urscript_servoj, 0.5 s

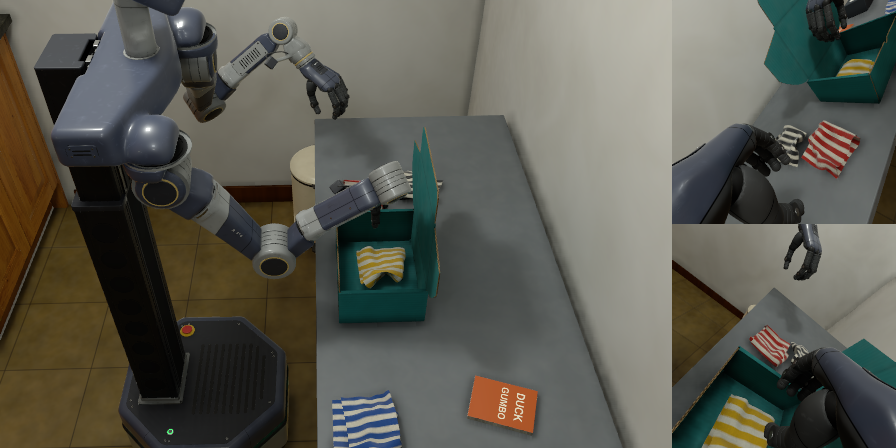R joints -5 44 4 80 43 -115 -66, 496 -64 987, 0 7 -100, 0 100 7, 40, tips 15 19 124, 21 74 126, 4 74 126, -13 75 122, -28 77 109. L joints 92 40 -59 115 74 -92 -33, 393 324 1002, 12 -8 -99, -82 56 -14, 42, tips 15 -18 124, 21 -76 125, 4 -76 125, -13 -76 122, -28 -78 110. Torso joints 611. Base. Camera 391 -1203 2044, 1 72 -69, 100 -2 0
servoj([-0.0870, 0.7686, 0.0712, 1.4031, 0.7501, -2.0124, -1.1501]) # right
rq_move(148) # right
set_thumb([0.015, 0.019, 0.124]) # right
set_index([0.021, 0.074, 0.126]) # right
set_middle([0.004, 0.074, 0.126]) # right
set_ring([-0.013, 0.075, 0.122]) # right
set_little([-0.028, 0.077, 0.109]) # right
servoj([1.6090, 0.6978, -1.0285, 1.9990, 1.2899, -1.6018, -0.5702]) # left
rq_move(142) # left
set_thumb([0.015, -0.018, 0.124]) # left
set_index([0.021, -0.076, 0.125]) # left
set_middle([0.004, -0.076, 0.125]) # left
set_ring([-0.013, -0.076, 0.122]) # left
set_little([-0.028, -0.078, 0.110]) # left
set_torso([0.611])
set_base([0.000, 0.000, 0.0000])

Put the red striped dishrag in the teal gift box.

servoj([-0.0910, 0.7759, 0.0643, 1.4080, 0.7588, -2.0130, -1.1320]) # right
rq_move(147) # right
set_index([0.021, 0.075, 0.126]) # right
set_middle([0.004, 0.075, 0.126]) # right
servoj([1.6095, 0.6967, -1.0293, 1.9990, 1.2889, -1.6014, -0.5714]) # left
set_base([0.000, 0.000, -0.0001])
